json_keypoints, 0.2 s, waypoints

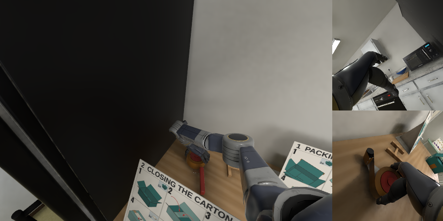R 536 -367 44, 0 0 -100, -53 -85 0, 96, tips 17 -9 123, 20 109 122, 4 108 125, -13 103 122, -27 98 105. L 329 556 388, 61 61 -50, -36 -35 -87, 96, tips 15 12 123, 21 -105 125, 4 -106 126, -13 -107 122, -28 -103 103. Base. Head -20 36. Camera 117 -30 738, 76 -28 -58, -34 -94 0
{"right": {"points": [536.3, -366.3, 164.4, 566.9, -317.4, 44.2, 505.2, -415.7, 44.6], "thumb": [16.8, -8.7, 123.3], "index": [20.5, 108.9, 121.5], "middle": [3.7, 107.7, 124.7], "ring": [-13.1, 103.0, 121.6], "little": [-26.8, 98.3, 105.4]}, "left": {"points": [255.8, 482.2, 448.3, 308.2, 535.6, 338.0, 349.7, 576.3, 438.4], "thumb": [15.1, 12.2, 122.6], "index": [20.7, -104.5, 124.6], "middle": [4.0, -106.2, 125.7], "ring": [-12.9, -107.1, 121.6], "little": [-27.5, -103.2, 102.9]}, "base": [0.0, 0.0, 0.000], "head": [-0.350, 0.621]}

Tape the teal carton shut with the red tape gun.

{"right": {"points": [536.5, -367.2, 199.3, 564.6, -322.3, 79.1, 507.7, -413.0, 79.6], "thumb": [13.8, 27.0, 124.2], "index": [20.4, 85.9, 126.6], "middle": [4.3, 88.0, 125.9], "ring": [-12.0, 94.4, 122.7], "little": [-27.5, 101.5, 103.4]}, "left": {"points": [255.4, 481.5, 448.9, 307.8, 534.9, 338.6, 349.2, 575.6, 439.0], "thumb": [15.4, 13.1, 122.8], "index": [20.7, -106.0, 124.1], "middle": [3.9, -105.9, 125.1], "little": [-27.8, -104.0, 102.3]}, "base": [0.1, 0.0, 0.000], "head": [-0.348, 0.620]}
